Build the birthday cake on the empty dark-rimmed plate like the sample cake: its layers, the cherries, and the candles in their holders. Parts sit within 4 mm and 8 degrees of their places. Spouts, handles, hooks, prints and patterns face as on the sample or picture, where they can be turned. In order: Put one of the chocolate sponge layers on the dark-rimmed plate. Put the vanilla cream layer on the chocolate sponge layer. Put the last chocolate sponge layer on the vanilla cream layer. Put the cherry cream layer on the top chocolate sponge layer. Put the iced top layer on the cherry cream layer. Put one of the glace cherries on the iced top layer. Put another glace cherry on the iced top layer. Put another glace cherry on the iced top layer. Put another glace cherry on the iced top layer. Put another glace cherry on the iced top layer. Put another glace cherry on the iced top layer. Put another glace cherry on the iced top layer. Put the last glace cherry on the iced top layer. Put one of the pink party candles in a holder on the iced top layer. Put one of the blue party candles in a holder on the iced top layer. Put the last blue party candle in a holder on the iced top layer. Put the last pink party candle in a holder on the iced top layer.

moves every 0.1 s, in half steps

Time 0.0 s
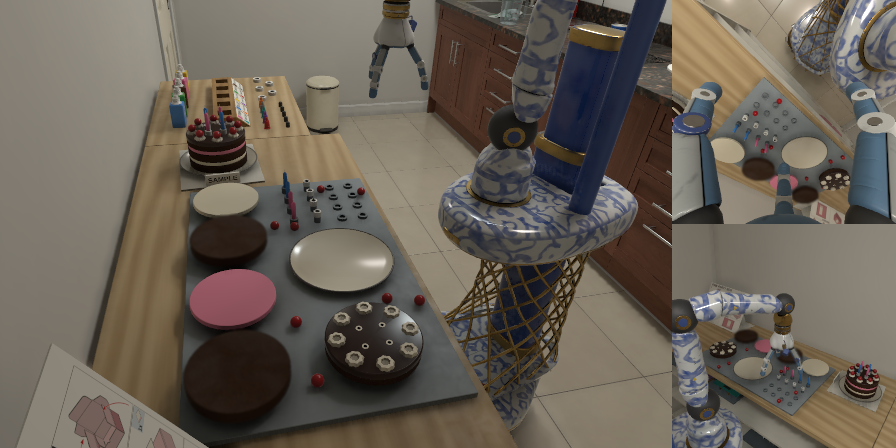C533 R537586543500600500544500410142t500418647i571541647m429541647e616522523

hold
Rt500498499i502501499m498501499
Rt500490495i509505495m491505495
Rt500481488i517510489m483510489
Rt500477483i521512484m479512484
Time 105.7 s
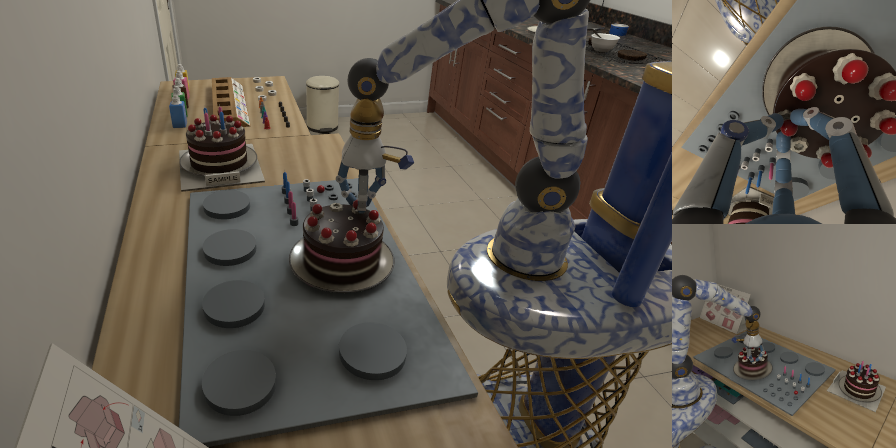C533 R518625471500600501411500454016t500490646i517508647m483509646e589523459

R499500501t500498500i502501500m498501500
Rt500497500i502502500m498502500
R500500500t500491500i505503500m495503500
Rt500490500i503503500m497503500
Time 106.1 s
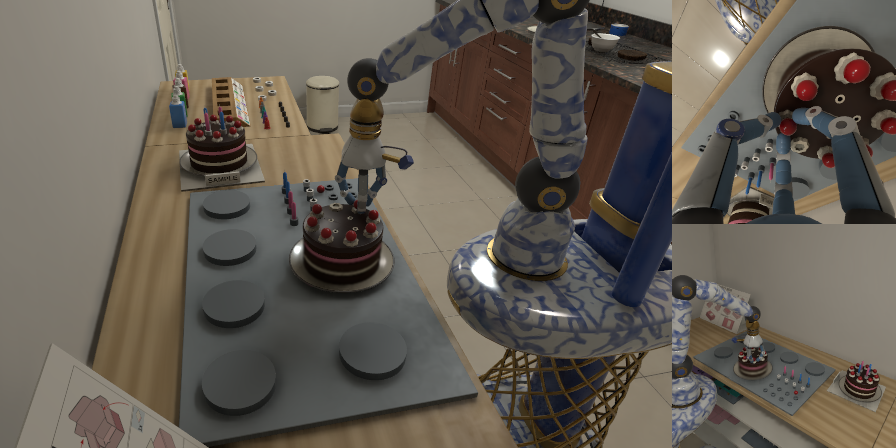C533 R518625471500600500411500454023t500485646i519510646m480511646e589523459

Ri501501500m499501500
Ri499500500m501500500
Rt500499501m502499500
R500494500i499500500
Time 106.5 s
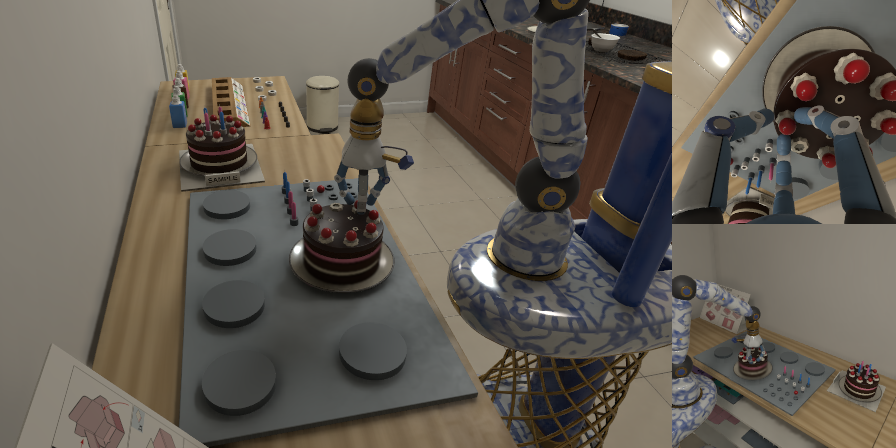C533 R518625471500600500411500454030t500478647i520511646m479512646e589523459

R500484500
R499472501500498500500t500496500i503502500m497502500
R499464504500494500500
R496468516500490500500
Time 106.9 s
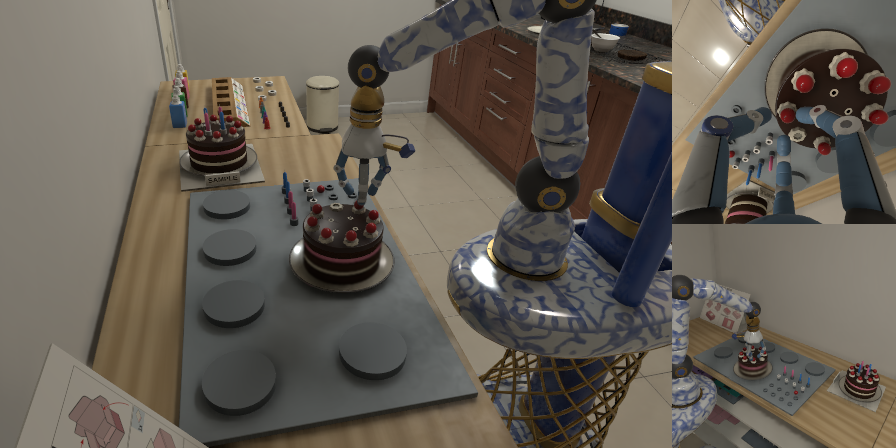C533 R518619472499600500413500451035t500474647i522512646m478513646e591523459

R487484537500480500500
R479502557501470499500
R475514567501466499500
R475522567500464500500
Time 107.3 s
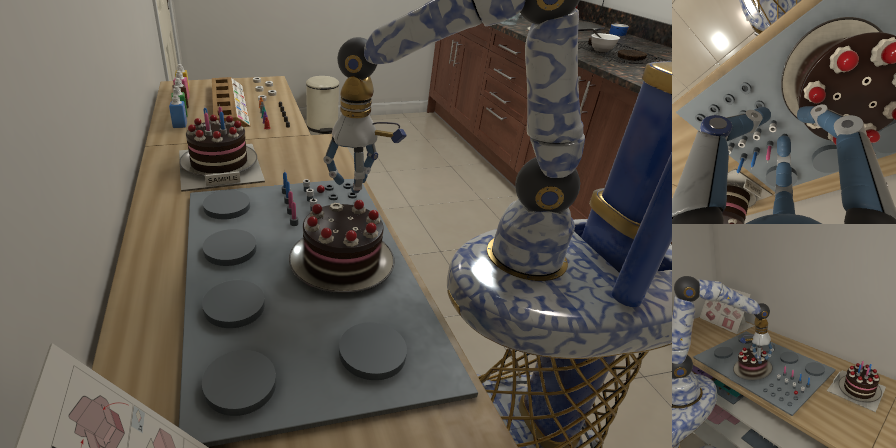C533 R513620484500600500426501433037t500474647i523513647m477513646e586524461

R475526570500462500500
R475528570501462501500
R475528567501462501500
R476528566501464501500
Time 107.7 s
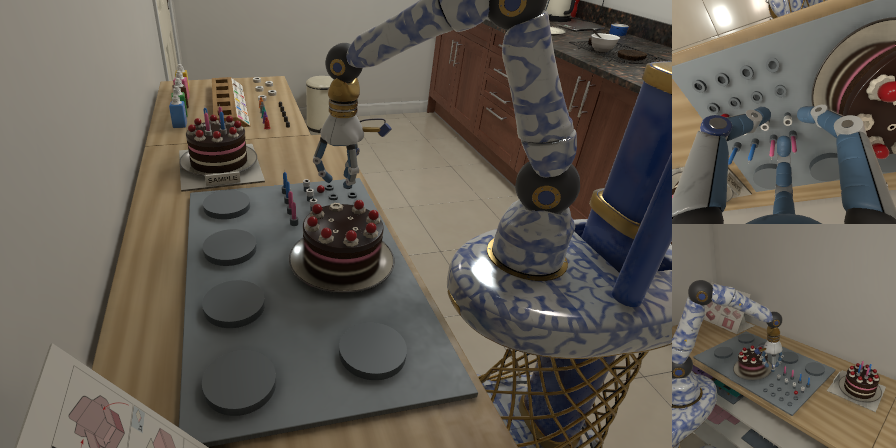C533 R508626500500600500448500414037t500474647i523513647m477513646e576527468

R476530566501464501500e464522543
R476532566501462501500
R476532569501462501500
R476532566501462501500
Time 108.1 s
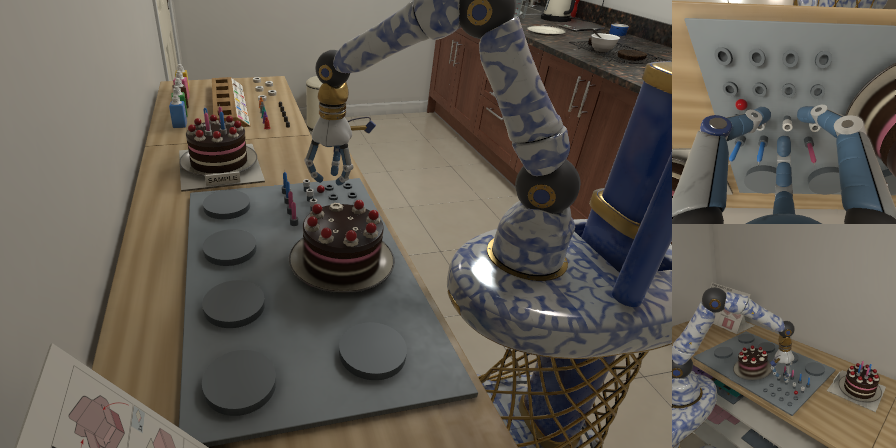C533 R502633515500600500475500403037t500474647i523513647m477513646e567533478

R476532566500464500500
R478532564500466500500
R479532560501466501500
R482526549503472503500
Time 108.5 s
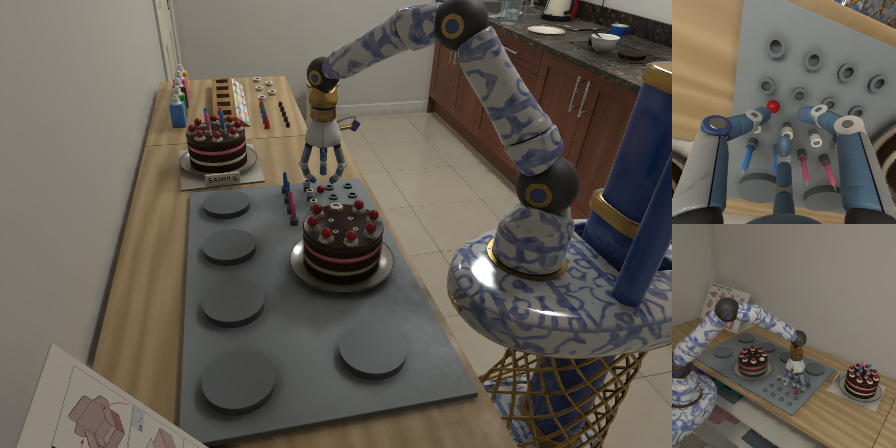C533 R498640527500600500499500400037t500474647i523513647m477513646e560541488

R488516533501482501500
R493508519501490501500
R497502509501496501500
hold
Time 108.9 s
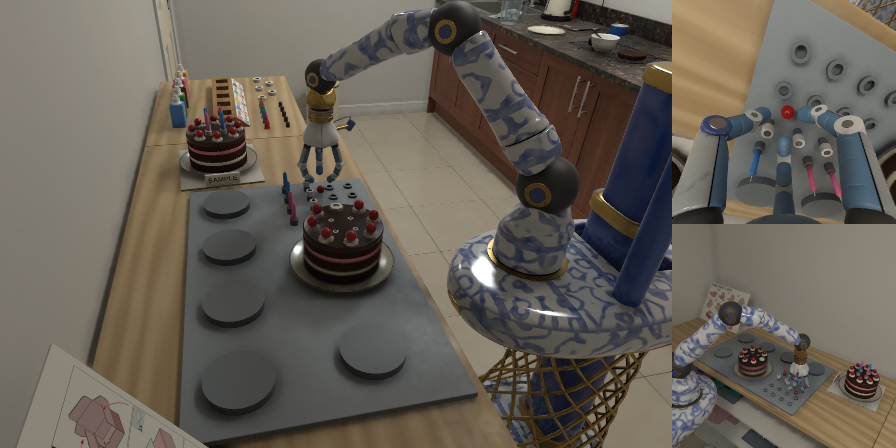C533 R496642532500600501508501400037t500474647i523513647m477513646e559544492

R500500497500500500500
hold
hold
hold
R501508501
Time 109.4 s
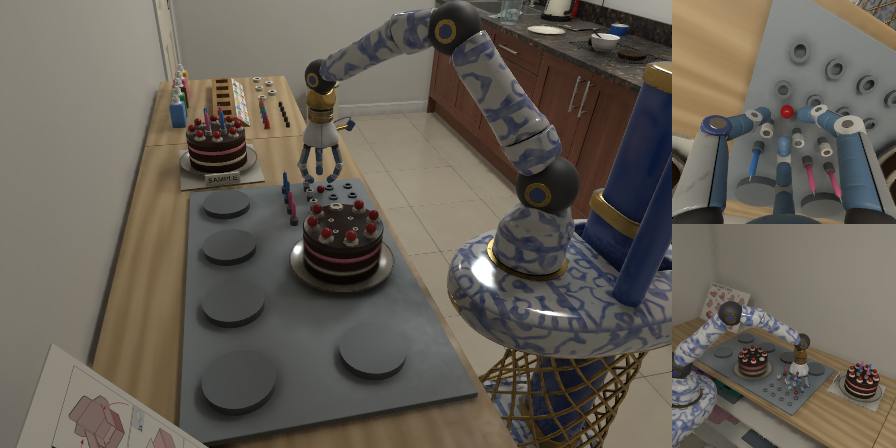C533 R496642532500600501508501400037t500474647i523513647m477513646e559544492

R500518503
R500526503
R501532501
R500526500
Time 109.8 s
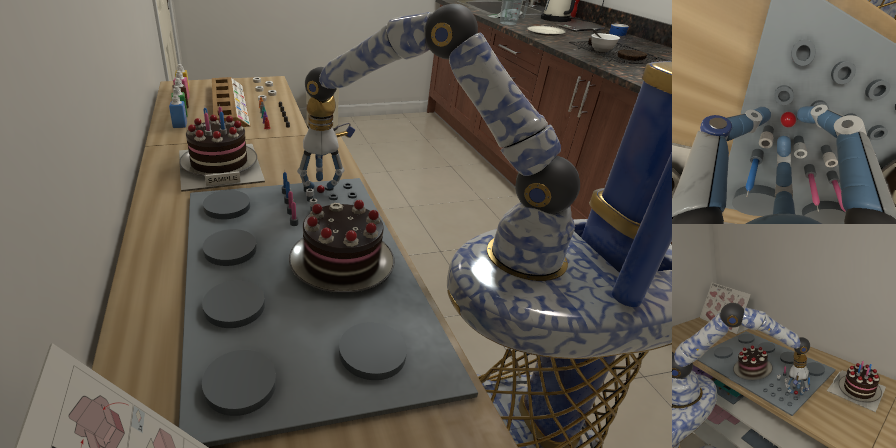C533 R497648532500600500508500400037t500474647i523513647m477513646e557546493

R500516500t500502500i498499500m502499500
R500508500t500503499i497498499m503498499
R501502499t500506497i492496497m507496497
Rt500501500i499500500m501500500
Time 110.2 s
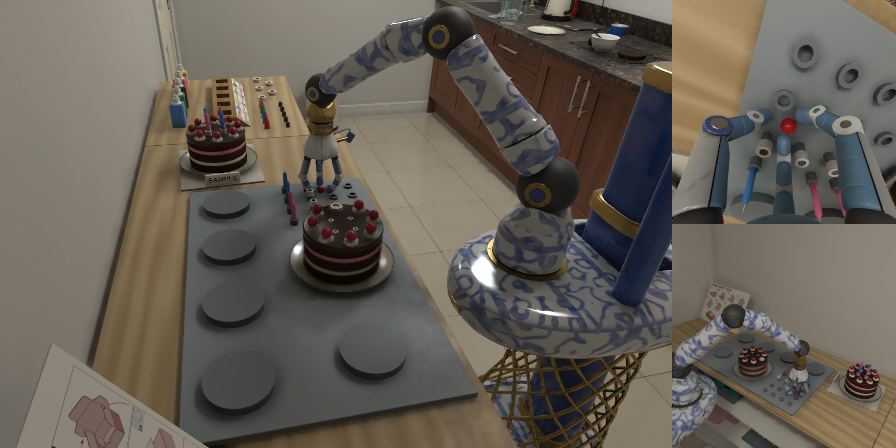C533 R497650532500600501508501400029t500477646i519511645m480511645e557547493

Rt500502499i497499499m503499499
Rt500498502i501501502m498501502
Rt500499501i500500501m499500501
R500500497t500503499i496498499m503498499
Rt500501500i500499500m500500501
Rt500503499i496498499m503498499
